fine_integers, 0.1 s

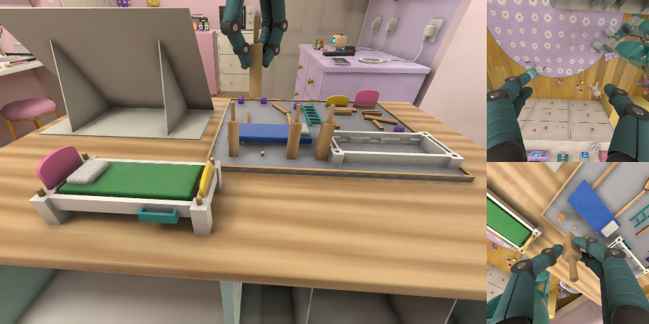R 416 -338 1001, 1 0 -100, -6 -100 0, 14, tips 0 -15 146, 12 16 147, -12 16 147. L 300 389 1097, 0 0 -100, -76 -65 0, 112, tips 0 66 145, 12 -64 147, -12 -64 147. Base. Head -46 35. Camera 170 -63 1057, 57 -59 -57, -72 -70 0
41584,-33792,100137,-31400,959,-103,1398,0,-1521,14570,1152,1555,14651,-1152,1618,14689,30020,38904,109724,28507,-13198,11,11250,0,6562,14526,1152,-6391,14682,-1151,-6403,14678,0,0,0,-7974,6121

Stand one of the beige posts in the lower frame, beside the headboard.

43530,-30844,100485,-31402,964,-96,0,0,-392,14151,1152,752,14352,-1152,613,14304,30039,38918,109700,28503,-13196,7,11268,0,6556,14530,1152,-6469,14667,-1151,-6479,14662,12,12,1,-7967,6115
